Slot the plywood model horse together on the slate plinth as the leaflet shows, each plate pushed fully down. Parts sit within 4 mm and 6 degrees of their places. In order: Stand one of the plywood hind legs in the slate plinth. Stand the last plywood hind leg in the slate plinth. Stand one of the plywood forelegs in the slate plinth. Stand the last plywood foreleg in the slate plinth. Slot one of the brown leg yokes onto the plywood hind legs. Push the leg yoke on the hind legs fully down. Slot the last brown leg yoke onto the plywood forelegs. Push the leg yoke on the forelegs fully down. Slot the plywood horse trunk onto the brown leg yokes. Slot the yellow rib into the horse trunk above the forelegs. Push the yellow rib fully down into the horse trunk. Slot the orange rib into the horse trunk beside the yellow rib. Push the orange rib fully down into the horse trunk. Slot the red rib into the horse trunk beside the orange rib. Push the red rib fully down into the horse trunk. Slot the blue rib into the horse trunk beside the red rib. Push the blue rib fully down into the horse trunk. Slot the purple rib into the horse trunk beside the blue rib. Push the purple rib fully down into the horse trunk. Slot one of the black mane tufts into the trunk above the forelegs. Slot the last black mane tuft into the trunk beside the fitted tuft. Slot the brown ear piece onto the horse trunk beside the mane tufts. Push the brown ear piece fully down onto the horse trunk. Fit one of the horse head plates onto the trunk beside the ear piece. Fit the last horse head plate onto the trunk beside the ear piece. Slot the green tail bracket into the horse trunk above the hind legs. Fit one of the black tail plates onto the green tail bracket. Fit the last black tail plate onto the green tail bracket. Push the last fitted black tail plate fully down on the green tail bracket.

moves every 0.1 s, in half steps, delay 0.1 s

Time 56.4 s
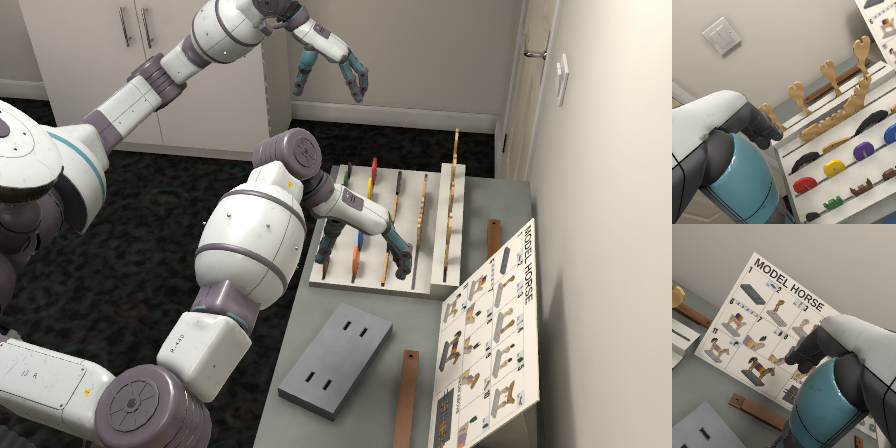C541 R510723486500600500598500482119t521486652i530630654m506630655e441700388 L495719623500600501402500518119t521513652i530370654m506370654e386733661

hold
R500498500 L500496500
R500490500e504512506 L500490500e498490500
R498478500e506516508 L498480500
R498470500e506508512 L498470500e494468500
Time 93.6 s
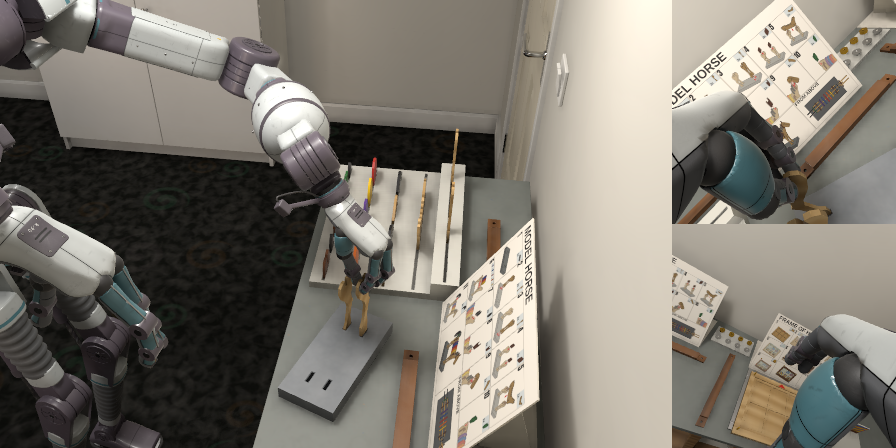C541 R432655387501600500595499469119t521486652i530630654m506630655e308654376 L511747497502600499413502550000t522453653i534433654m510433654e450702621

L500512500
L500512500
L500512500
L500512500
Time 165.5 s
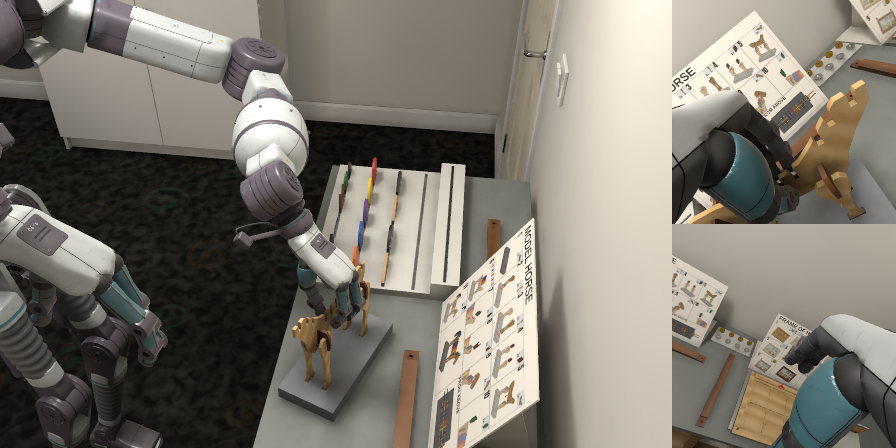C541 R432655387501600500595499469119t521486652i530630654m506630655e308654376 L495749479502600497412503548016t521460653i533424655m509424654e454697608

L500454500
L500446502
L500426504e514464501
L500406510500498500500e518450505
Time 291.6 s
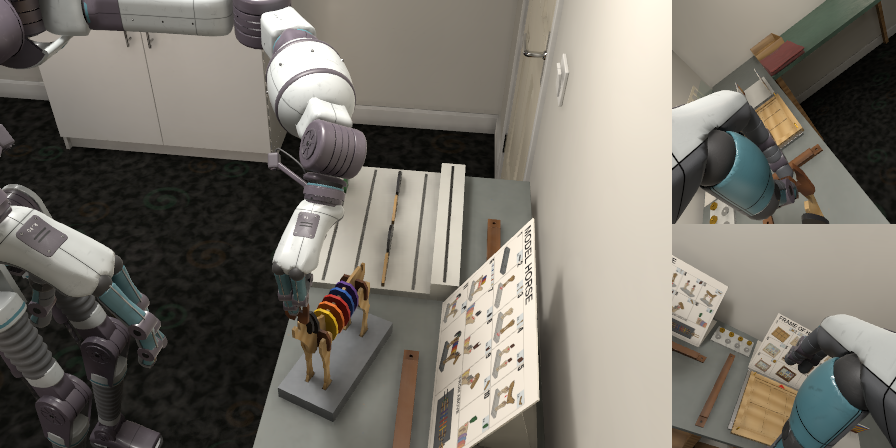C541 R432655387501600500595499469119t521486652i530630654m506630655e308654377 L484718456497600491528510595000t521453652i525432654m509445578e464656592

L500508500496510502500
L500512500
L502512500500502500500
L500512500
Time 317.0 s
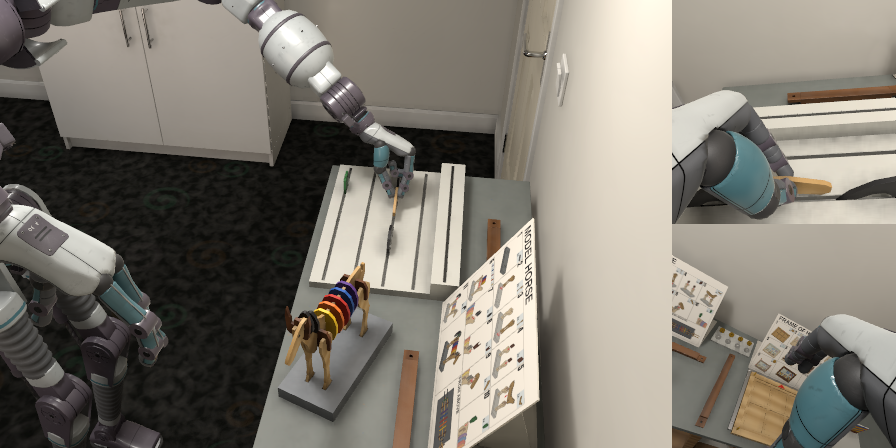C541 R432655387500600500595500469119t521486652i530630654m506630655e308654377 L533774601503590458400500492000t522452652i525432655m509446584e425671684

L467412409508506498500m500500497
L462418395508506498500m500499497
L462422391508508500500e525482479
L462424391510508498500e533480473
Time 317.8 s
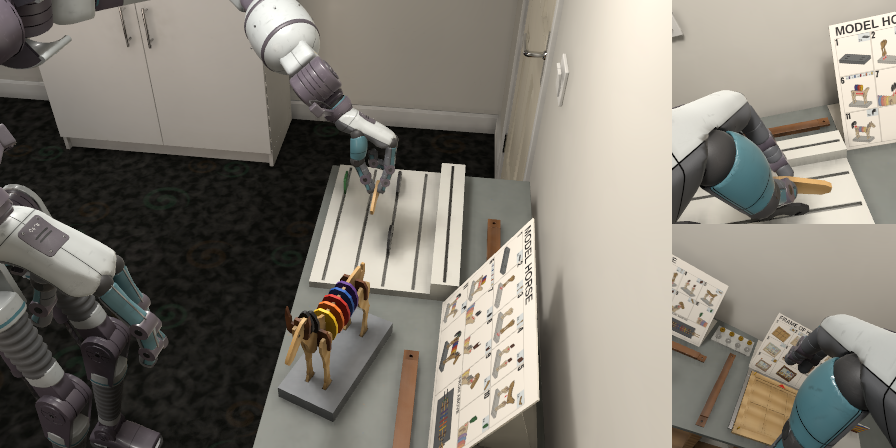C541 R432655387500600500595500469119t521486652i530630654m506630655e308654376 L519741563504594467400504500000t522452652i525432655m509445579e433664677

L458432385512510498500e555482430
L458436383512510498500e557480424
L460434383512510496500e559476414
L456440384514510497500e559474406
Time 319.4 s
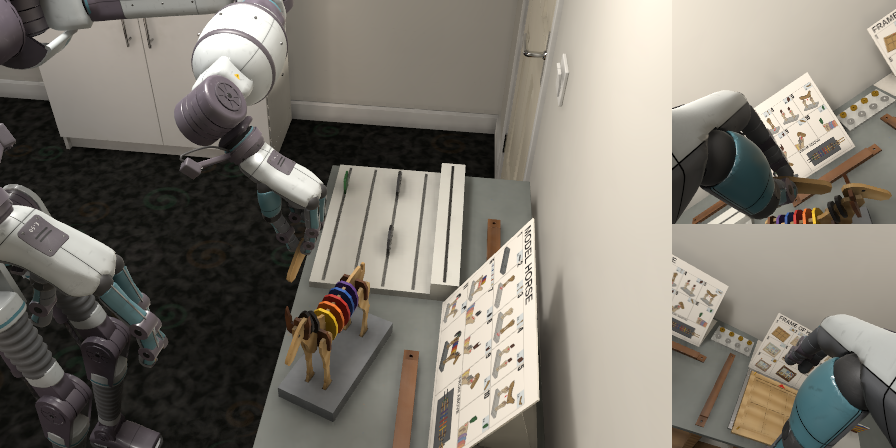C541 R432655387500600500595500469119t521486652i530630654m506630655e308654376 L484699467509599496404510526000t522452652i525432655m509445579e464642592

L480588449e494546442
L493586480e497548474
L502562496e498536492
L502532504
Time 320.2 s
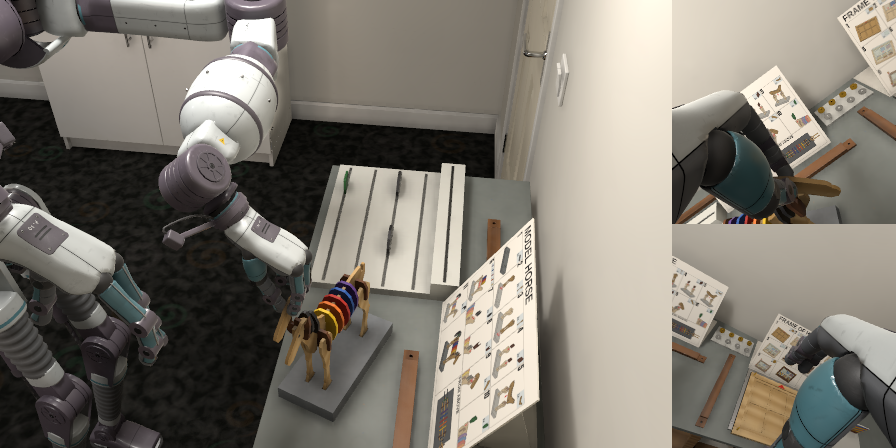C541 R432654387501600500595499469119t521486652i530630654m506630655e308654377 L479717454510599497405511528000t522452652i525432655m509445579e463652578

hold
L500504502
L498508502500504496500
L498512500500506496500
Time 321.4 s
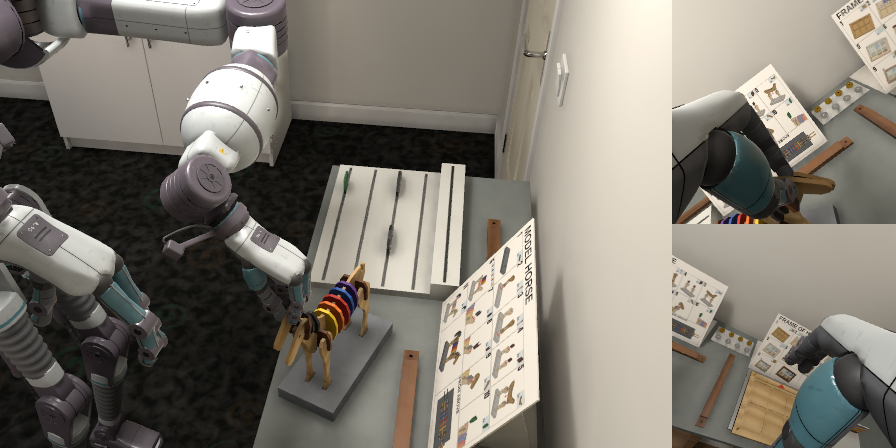C541 R432655387501600500595499469119t521486652i530630654m506630655e308654377 L479722454512599497406512531000t522452652i525432655m509445579e463655578

L500512500
L498512500t503485495m500499500
L500510500
L500508500
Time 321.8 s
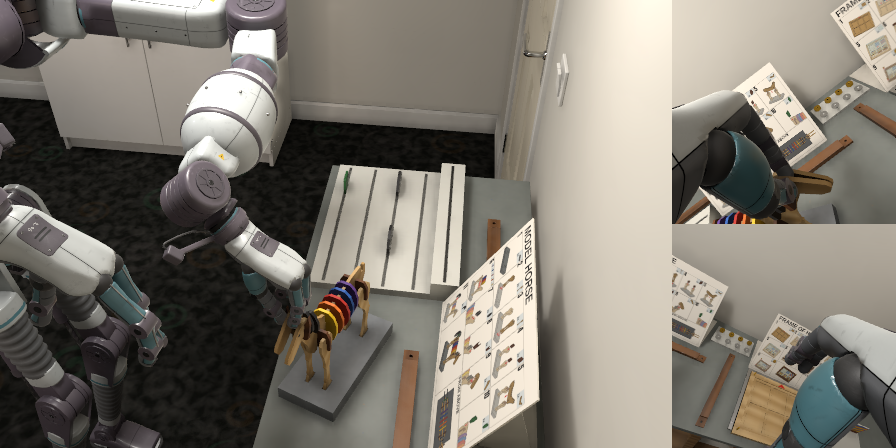C541 R432655387501600500595499469119t521486652i530630654m506630655e308654377 L479725454513599497406513531000t522452652i525432655m509445579e463657578

L500506500
Le502496500
L500502500
hold
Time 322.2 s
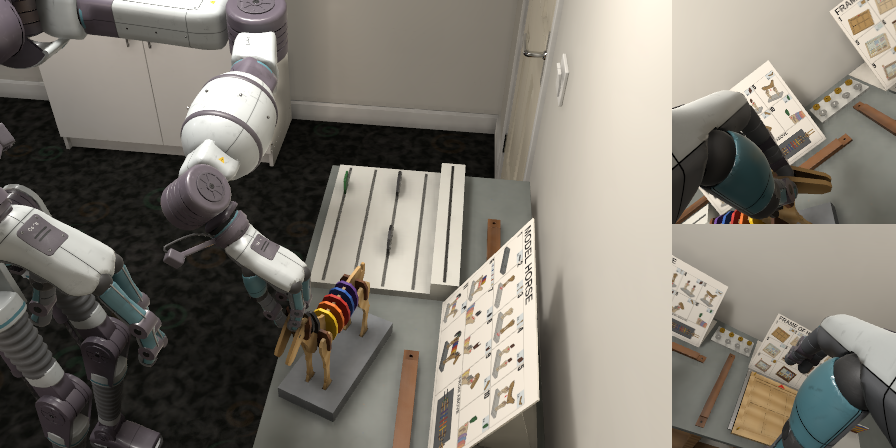C541 R432655387501600500595499469119t521486652i530630654m506630655e308654377 L479726455513599497406513531000t522452653i525432655m509444579e463657578

hold
L500500500
Lt500506500i500501500
Lt501504499i500501500
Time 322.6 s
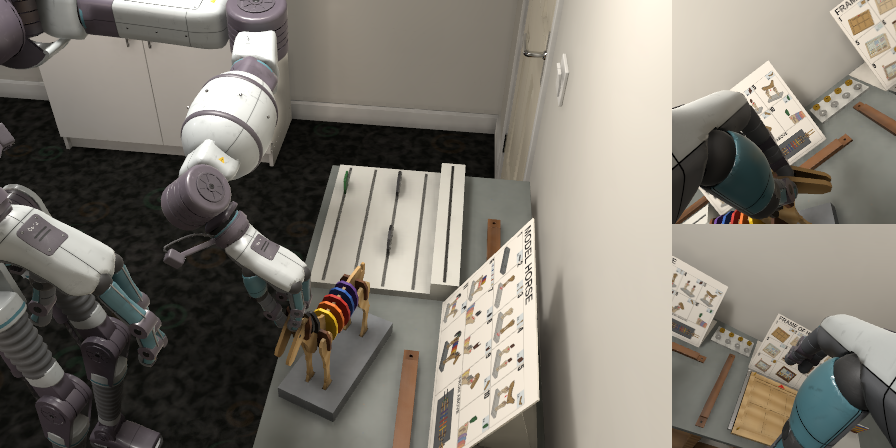C541 R432655387501600500595499469119t521486652i530630654m506630655e308654376 L479726454513599497406513531000t522452653i525432655m509444579e463657578

Li500500499
Lt502504499i500499500
Lt501506499
Lt500507500
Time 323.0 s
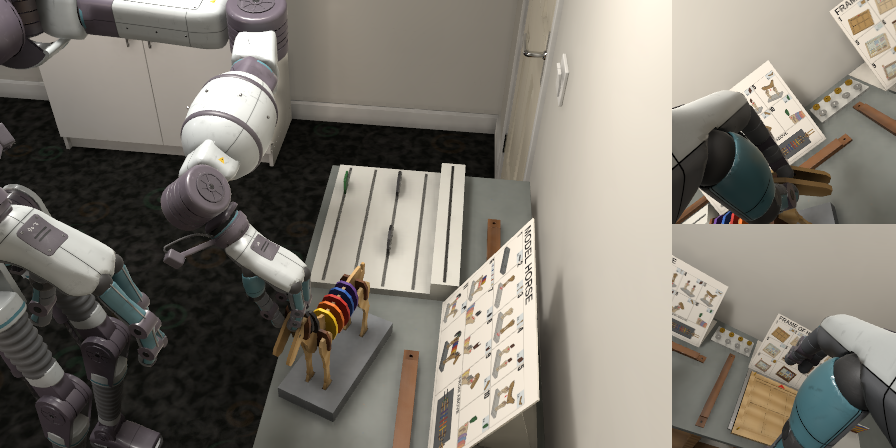C541 R432655387501600500595499469119t521486652i530630654m506630655e308654376 L479726454513599497406513531000t523457652i525432654m509444579e463657578

Lt498503501
Lt498500501
hold
hold
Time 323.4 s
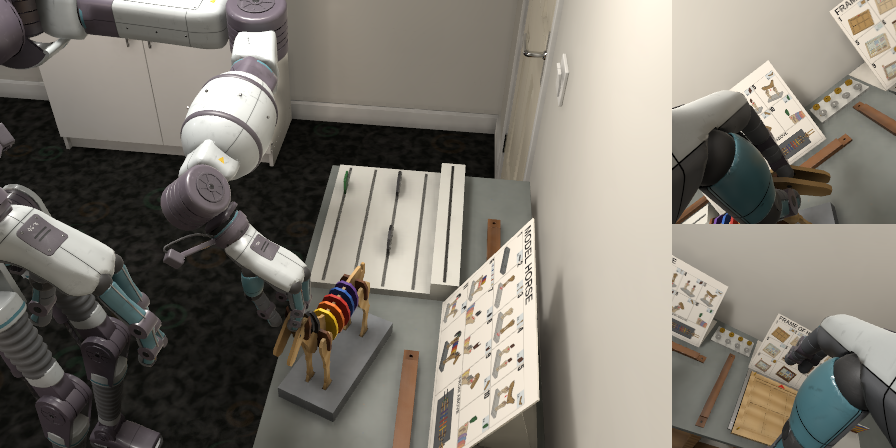C541 R432655387501600500595499469119t521486652i530630654m506630655e308654376 L479726454513599497406513531005t522463652i525432655m509444579e463657578

L500488500t500497501i498491500m500502514
L500476502i498490500
L496468504i498490500
L492472510i500498500
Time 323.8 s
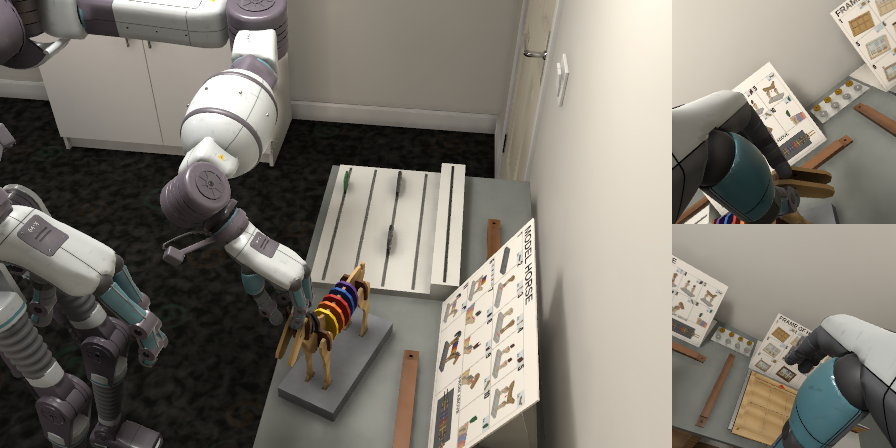C541 R432655387501600500595499469119t521486652i530630654m506630655e308654376 L479724455513599497406513531005t521460653i524425655m509446590e463656578

L489482514i500501500
L487494519e503490516
L489502514
L496500506i500501500
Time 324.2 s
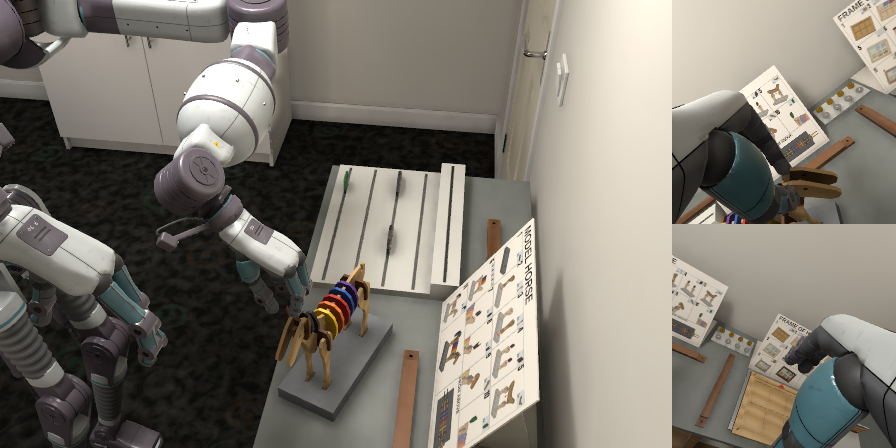C541 R432655387501600500595499469119t521486652i530630654m506630655e308654376 L477720457513599497406513531005t521460653i524423655m509446592e463654581

hold
hold
hold
hold
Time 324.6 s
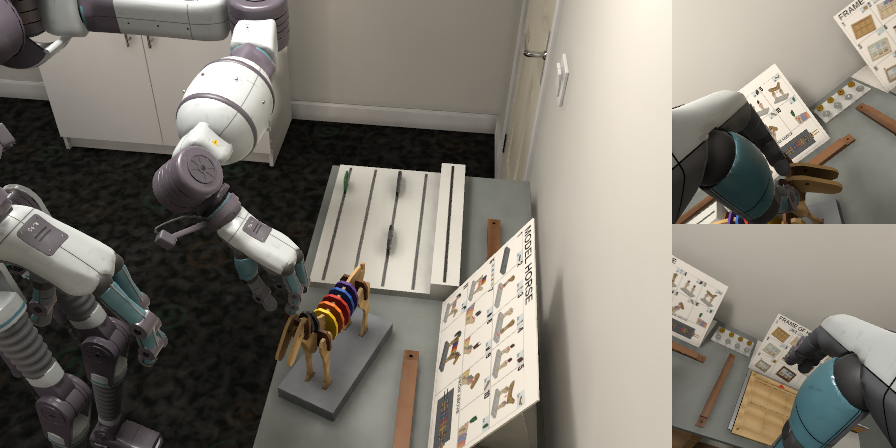C541 R432655387501600500595499469119t521486652i530630654m506630655e308654376 L476720458513599497406513530005t521460653i524424655m509446592e463653581

L500504500
L500508500
L500512500
L500512500
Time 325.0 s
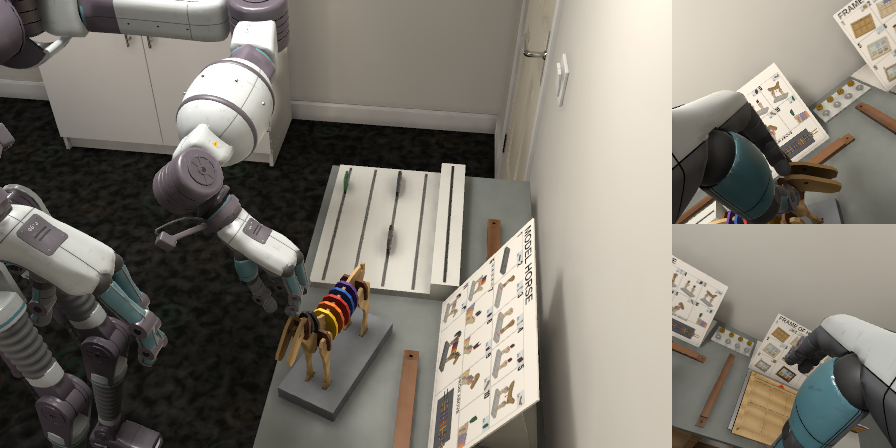C541 R432655387501600500595499469119t521486652i530630654m506630655e308654376 L476721458513599497406513530005t521460653i524424655m509446592e463654581

L500510500
L500508500
L500506500
L500506500
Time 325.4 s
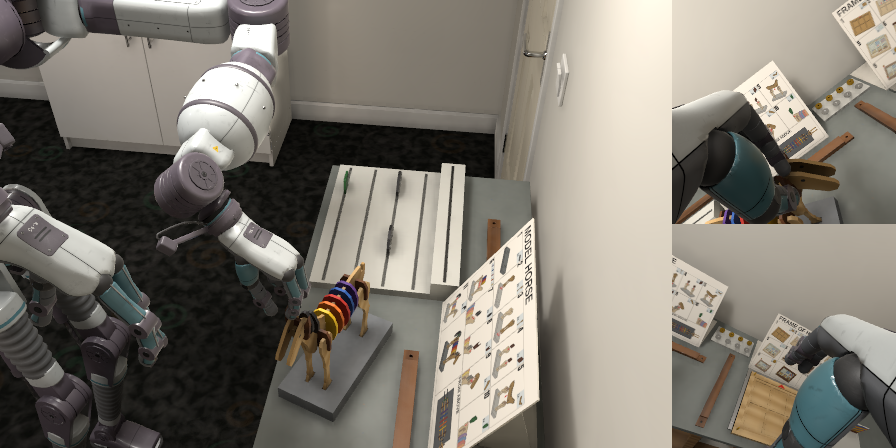C541 R432655387501600500595499469119t521486652i530630654m506630655e308654376 L476723458513599497406513531005t521460653i524424655m509446592e463655581

L500506500
hold
L500504500
hold
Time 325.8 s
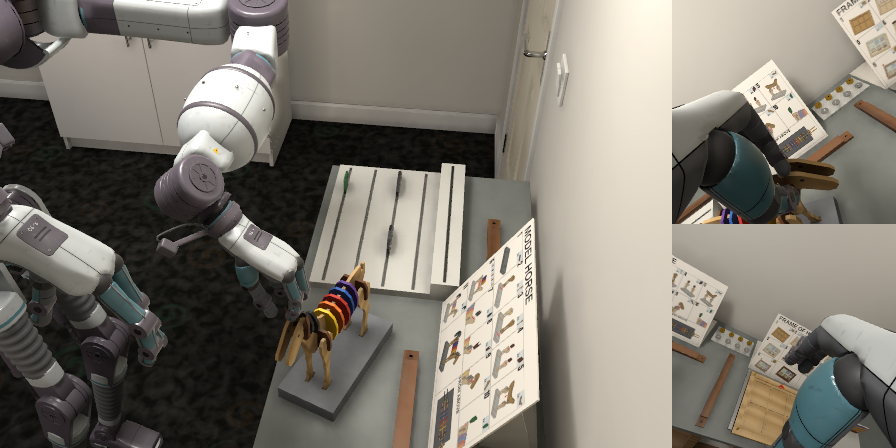C541 R432655387501600500595499469119t521486652i530630654m506630655e308654376 L476724458513599497406513531004t521460653i524424655m509446592e463656581

hold
hold
L500472504e500480506
L503444514i500500501e503464518
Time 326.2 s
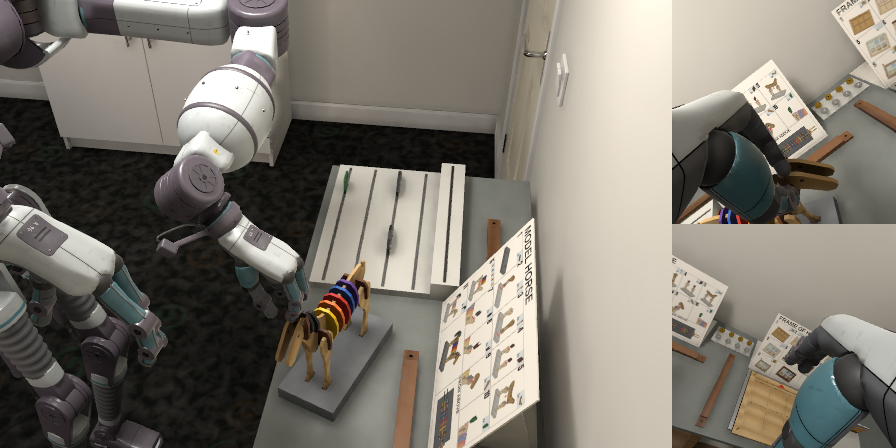C541 R432655387501600500595499469119t521486652i530630654m506630655e308654376 L476724458513599497406513531004t521460653i524424655m509446592e463656581

L510426548500498500500e506456552
L513442586500496502500e507466586
L520464617500494502500i500500499e504476612
L523486631500494500500e499488624
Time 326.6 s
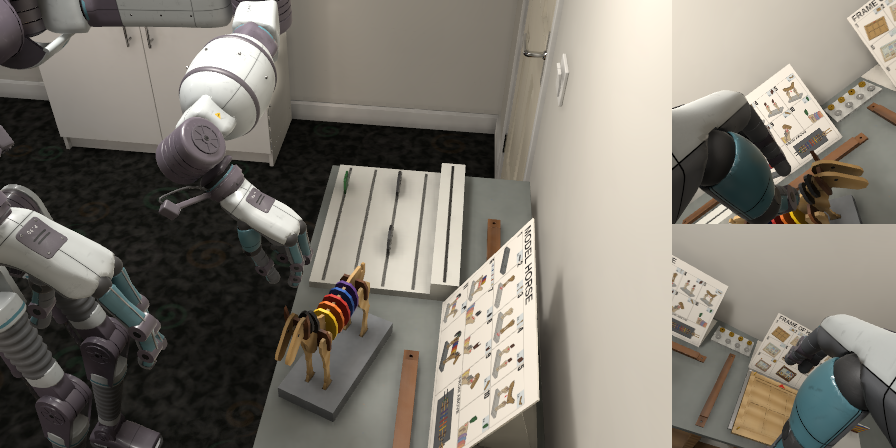C541 R432655387501600500595499469119t521486652i530630654m506630655e308654377 L478711469513599497405513529004t521460653i524424656m509446592e464649590

L525508635500492502500e493500628
L523518633500492502500e487506627
L523522631502490502500e479508625
L523526631502490500500e472510621
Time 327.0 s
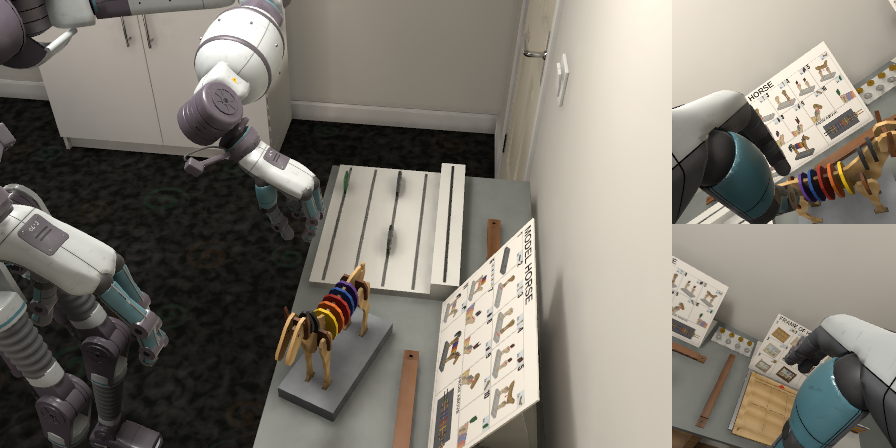C541 R432655387501600500595499469119t521486652i530630654m506630655e308654377 L483713496513599497404513524005t521460653i524424655m509446592e463648616

L523530631502490500500e466512619
L521534631502490502500e460514618
L521534631500490502500e452512614
L523536629500490502500e446512612
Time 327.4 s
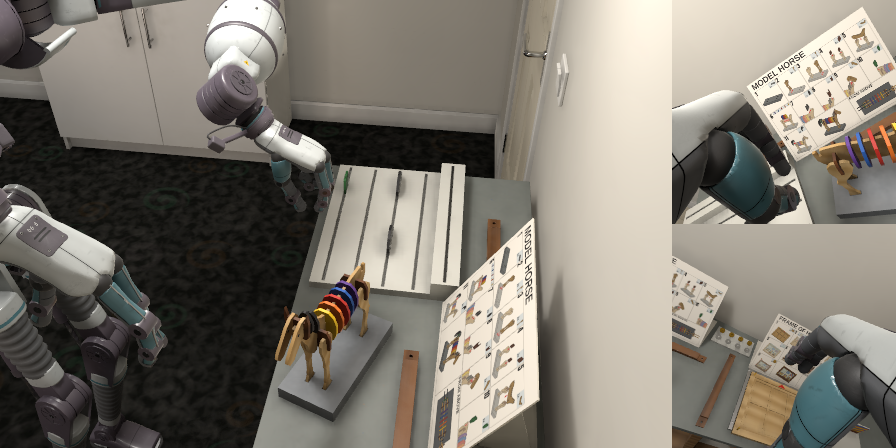C541 R432655387501600500595499469119t521486652i530630654m506630655e308654376 L487719523512599498402512517005t521460653i524424655m509446592e456651641

L521538627500490502500e442514606
L523538627502488500500e440512600
L521538627502488500500e436510596
L521540627500490500500e429510593
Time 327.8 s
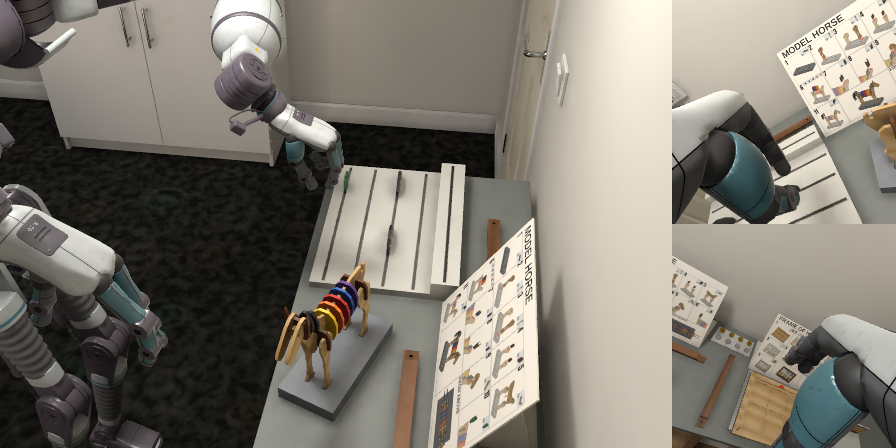C541 R432655387501600500595499469119t521486652i530630654m506630655e308654377 L491726549512599499401512510005t521460653i524424655m509446592e445653663

L523540627500490500500e425510589
L523542627500490500500e425506581
L521542627500490500500
L521548625500490502500
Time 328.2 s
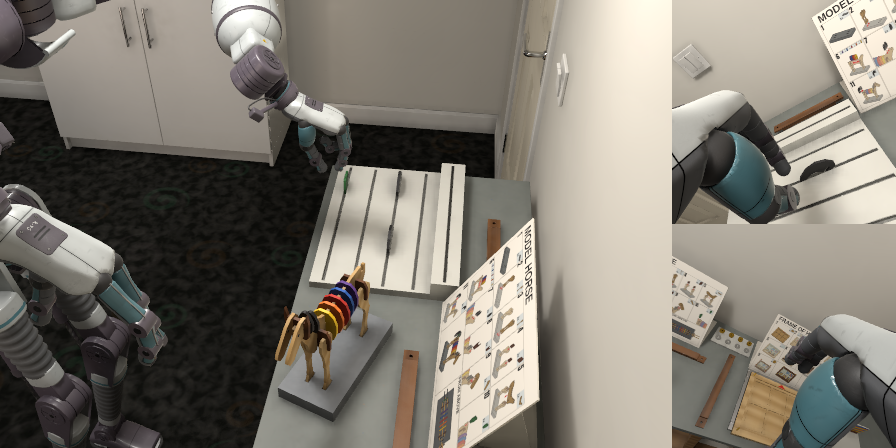C541 R432654387501600500595499469119t521486652i530630654m506630655e308654377 L496735575512599500401512503005t521460653i524424655m509446592e430655681

L521548625500492500500
L521550623500492500500
L521554623500492500500
L520558617500492500500e445500536
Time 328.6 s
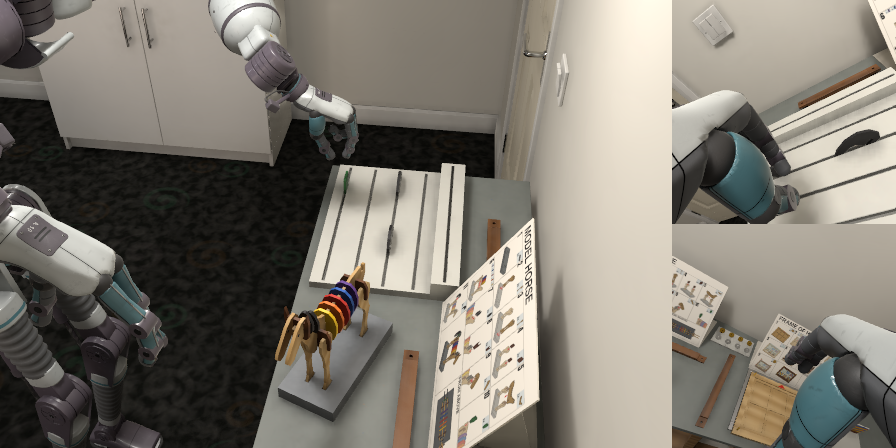C541 R432655387501600500595499469119t521486652i530630654m506630655e308654377 L500745600511599500401511497005t521460653i524424655m509446592e415657694

L518566607e457498528
L515570591
L508568560500498500500
L505554530
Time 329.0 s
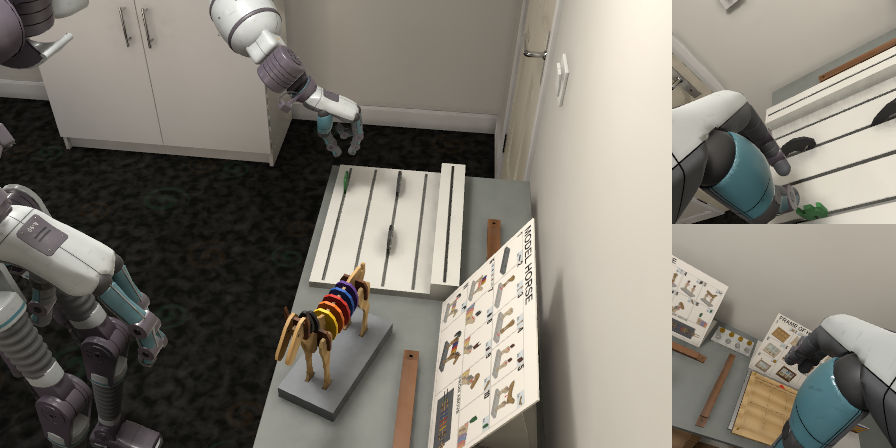C541 R432655387501600500595499469119t521486652i530630654m506630655e308654377 L503758621511599501401511495005t521460653i524424655m509446593e405657700

L502530506
hold
hold
L500500500
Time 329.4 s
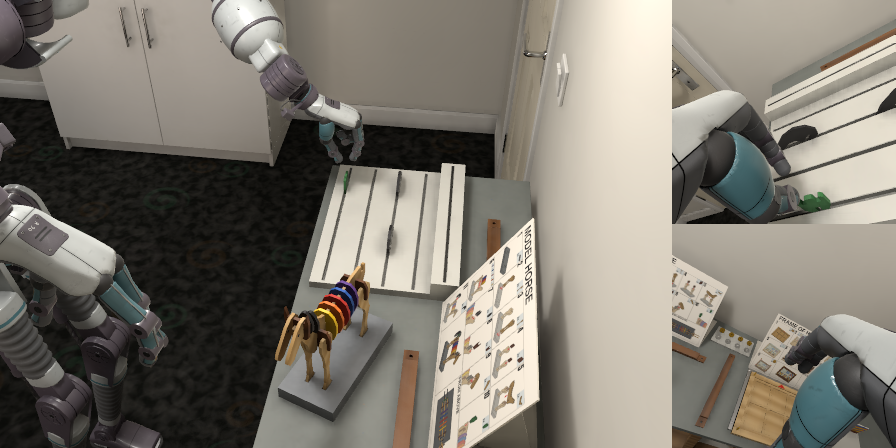C541 R432655387501600500595499469119t521486652i530630654m506630655e308654376 L504764623511599501401511494005t521460653i524424655m509446593e406659700

L500504500
L500518500
L502534498
L502546498
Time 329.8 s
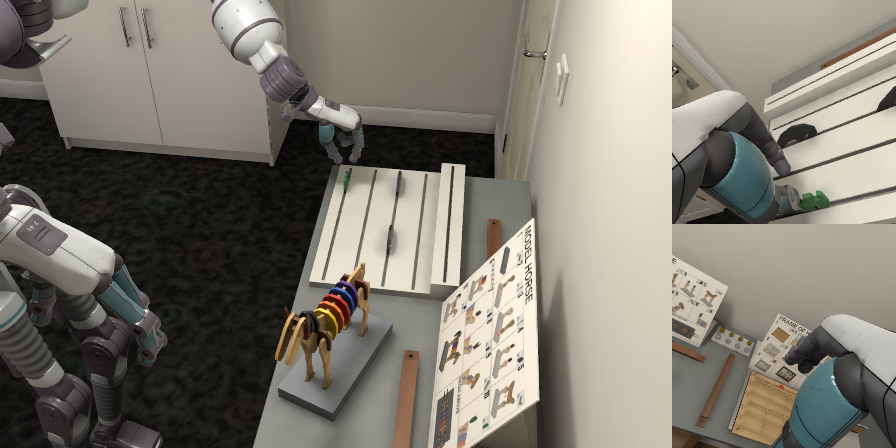C541 R432655387501600500595499469119t521486652i530630654m506630655e308654377 L503766623511599501401511494005t521460653i524424655m509446593e406659700

L502548496502500500500
L500544498
L500534500500500500500
L498520500
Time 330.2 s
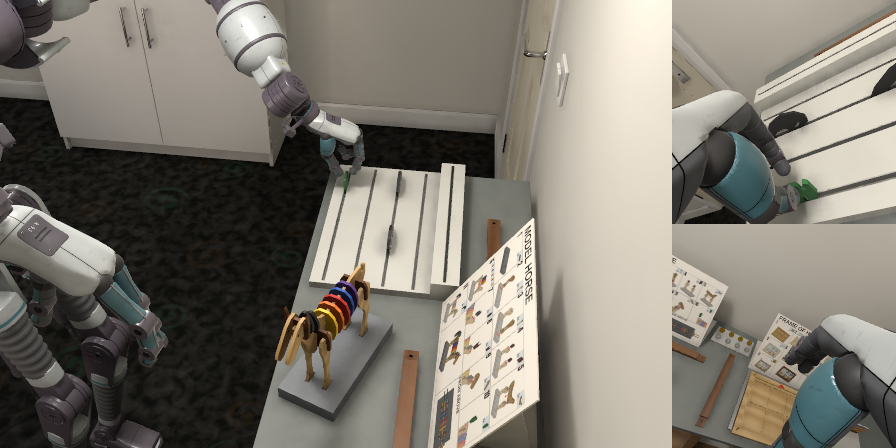C541 R432655387501600500595499469119t521486652i530630654m506630655e308654376 L504775623511599502401511494005t521460653i524424655m509446593e410662697

hold
hold
hold
L500502500t500498500
L502504500t500495500i500503500
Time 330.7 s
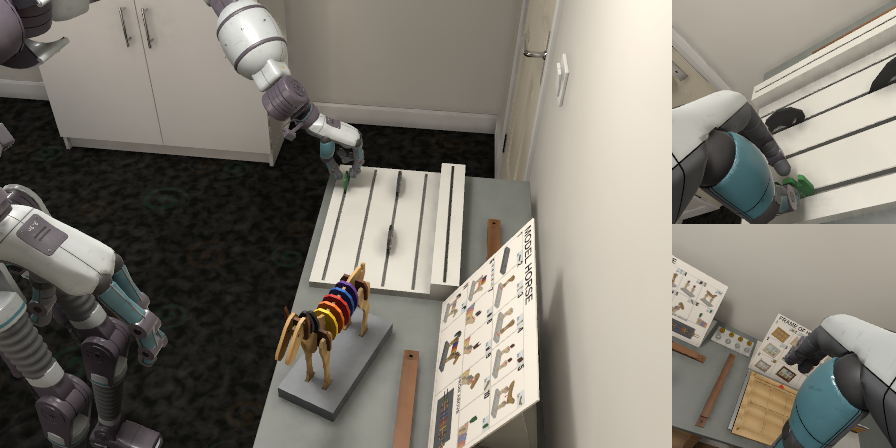C541 R432655387501600500595499469119t521486652i530630654m506630655e308654376 L504777623511599501401511494004t521460653i524424655m509446593e410663697

L502504500
Lt500495500i500504500
Lt500496500i500504500
Lt500496500
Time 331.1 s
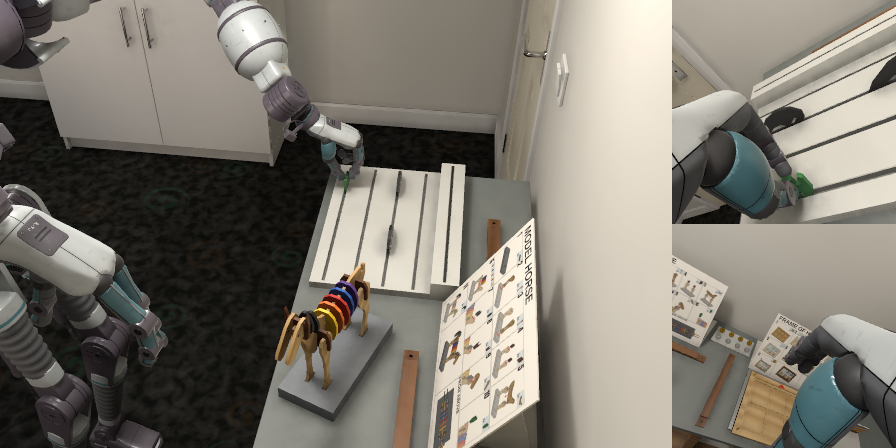C541 R432655387501600500595499469119t521486652i530630654m506630655e308654376 L504777623511599501401511494000t521454653i524428655m509446592e411663696

Lt500501500i501504501
Lt500498499i500501500
Lt501492497i501507497m500500498
Lt502486495i502511495m500501496
